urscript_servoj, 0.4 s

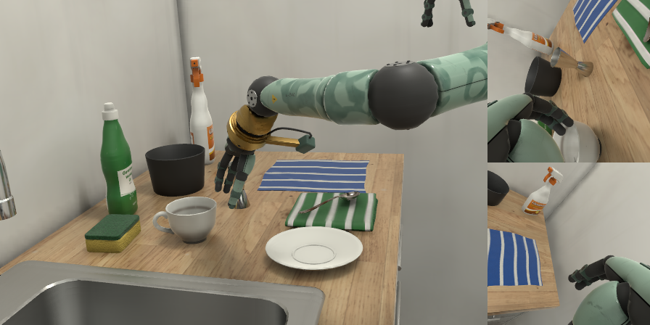R joints 152 4 76 89 115 80 -100, 346 42 1243, 0 0 -100, 100 0 0, 81, tips 13 -10 103, 18 89 104, 3 90 105. L joints 114 98 61 91 -96 -44 -28, 379 488 1005, 10 33 -94, -96 26 -1, 59, tips 13 -4 104, 18 -76 105, 3 -75 105. Torso joints 772. Camera -356 827 1297, 86 -43 -29, -47 -88 -7
servoj([2.6457, 0.0628, 1.3343, 1.5555, 2.0099, 1.3875, -1.7400]) # right
rq_move(0) # right
set_thumb([0.013, -0.010, 0.103]) # right
set_index([0.018, 0.089, 0.104]) # right
set_middle([0.003, 0.090, 0.105]) # right
servoj([1.9954, 1.7179, 1.0702, 1.5838, -1.6761, -0.7600, -0.4817]) # left
rq_move(69) # left
set_thumb([0.013, -0.004, 0.104]) # left
set_index([0.018, -0.076, 0.105]) # left
set_middle([0.003, -0.075, 0.105]) # left
set_torso([0.772])

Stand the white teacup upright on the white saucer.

servoj([2.6458, 0.0635, 1.3342, 1.5564, 2.0099, 1.3874, -1.7397]) # right
servoj([1.9909, 1.6439, 1.0453, 1.5143, -1.6627, -0.7159, -0.4929]) # left
rq_move(0) # left
set_thumb([0.013, 0.013, 0.103]) # left
set_index([0.017, -0.089, 0.104]) # left
set_middle([0.003, -0.092, 0.104]) # left
